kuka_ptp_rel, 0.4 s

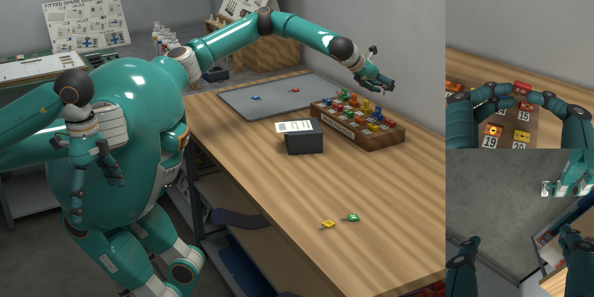R joints 127 145 -68 128 122 -116 -72, 202 -464 254, 0 0 -100, 0 100 0, 126, tips 0 -75 146, 12 74 147, -12 74 147. L joints 122 81 -99 88 -120 71 10, 678 466 162, 52 50 -70, 79 -59 16, 17, tips 0 19 130, 12 -18 131, -12 -14 130. Torso joints 386. Base. Camera 807 -1253 818, -34 83 -45, 94 34 -8

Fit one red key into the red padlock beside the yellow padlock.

R: PTP_REL {A1 0.01, A2 0.04, A3 -0.06, A4 -0.03, A5 -0.05, A6 0.01, A7 -0.09}
L: PTP_REL {A1 -5.60, A2 -4.42, A3 -0.49, A4 -1.48, A5 -7.30, A6 -3.50, A7 9.61}
L: GRIP(1.7)
L: SET_thumb({thumb_x 0.0, thumb_y -0.1, thumb_z -0.5})
L: SET_index({index_x 0.0, index_y 1.6, index_z 0.0})
L: SET_middle({middle_x 0.0, middle_y 0.8, middle_z -0.7})
